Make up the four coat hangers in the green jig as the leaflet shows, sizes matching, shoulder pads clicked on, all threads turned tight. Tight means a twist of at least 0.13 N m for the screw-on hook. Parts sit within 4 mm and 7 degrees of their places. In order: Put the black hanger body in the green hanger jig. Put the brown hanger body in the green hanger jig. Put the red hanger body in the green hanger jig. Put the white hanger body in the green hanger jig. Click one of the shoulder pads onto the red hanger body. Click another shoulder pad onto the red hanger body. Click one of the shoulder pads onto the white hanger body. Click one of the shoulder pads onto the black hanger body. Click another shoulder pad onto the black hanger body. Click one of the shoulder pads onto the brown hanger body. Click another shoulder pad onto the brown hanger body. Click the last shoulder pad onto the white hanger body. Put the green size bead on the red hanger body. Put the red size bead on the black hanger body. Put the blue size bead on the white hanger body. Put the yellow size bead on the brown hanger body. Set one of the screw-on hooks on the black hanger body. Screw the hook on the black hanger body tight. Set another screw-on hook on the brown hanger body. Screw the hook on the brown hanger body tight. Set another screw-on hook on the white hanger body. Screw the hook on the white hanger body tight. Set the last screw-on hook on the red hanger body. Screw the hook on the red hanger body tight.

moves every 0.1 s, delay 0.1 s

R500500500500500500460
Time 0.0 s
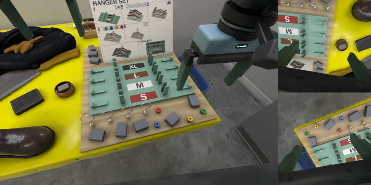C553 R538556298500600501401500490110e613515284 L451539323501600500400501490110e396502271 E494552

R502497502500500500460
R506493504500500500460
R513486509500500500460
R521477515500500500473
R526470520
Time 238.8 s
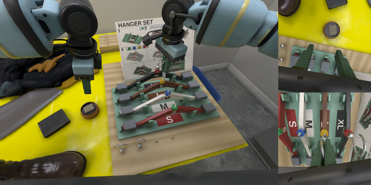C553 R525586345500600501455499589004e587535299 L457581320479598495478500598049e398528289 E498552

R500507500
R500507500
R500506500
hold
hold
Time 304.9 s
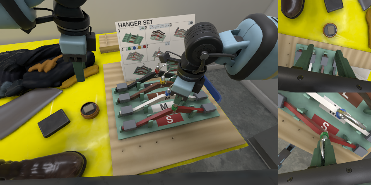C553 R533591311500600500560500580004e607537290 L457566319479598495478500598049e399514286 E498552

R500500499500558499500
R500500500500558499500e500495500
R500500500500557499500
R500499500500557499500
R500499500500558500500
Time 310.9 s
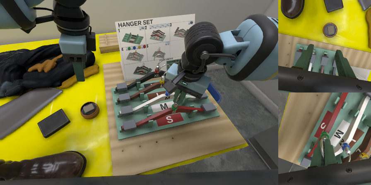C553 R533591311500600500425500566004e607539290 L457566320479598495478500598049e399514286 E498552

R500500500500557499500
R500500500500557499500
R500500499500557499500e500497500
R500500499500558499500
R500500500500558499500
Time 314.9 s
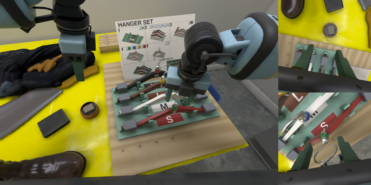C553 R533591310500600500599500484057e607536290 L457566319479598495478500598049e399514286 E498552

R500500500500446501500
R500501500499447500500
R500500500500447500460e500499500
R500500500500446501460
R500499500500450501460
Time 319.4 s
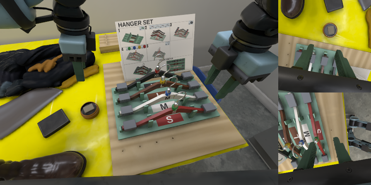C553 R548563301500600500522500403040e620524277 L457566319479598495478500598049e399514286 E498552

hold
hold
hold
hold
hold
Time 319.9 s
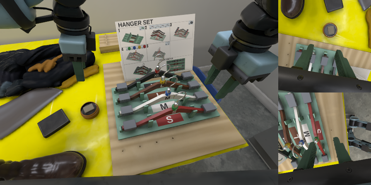C553 R548563301500600500522500402040e620524277 L457566319479598495478500598049e399514286 E498552

done
